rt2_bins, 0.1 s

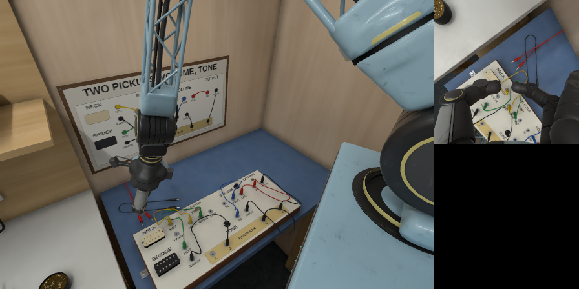R 617 67 172, 23 11 -97, 51 -86 2, 18, tips 0 -22 157, 30 124 158, 0 19 160, -30 124 157. Base. Camera 182 341 724, 44 -68 -59, -84 -55 2

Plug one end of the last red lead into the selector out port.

0 131 128 128 127 131 117 224 128 128 128 128 128 128 128 128 128 128 128 128 128 128 128
